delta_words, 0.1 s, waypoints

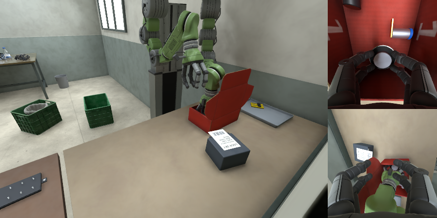R 140 238 631, 16 94 -30, -42 34 84, 50, tips 19 -33 146, 18 33 146, -18 33 146, -18 -33 146. L 233 457 681, 0 100 0, 55 0 -83, 38, tips 19 28 146, 18 -27 146, -18 -26 146, -18 27 146. Base. Camera 488, 0 50 87, 100 -1 0

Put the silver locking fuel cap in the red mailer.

R away 1 tipaway 0 close 1t500500500i500500500m500500500r500500500 L right 0 tipaway 0 open 21t499509500i500488501m500493500r500506501 B500500500
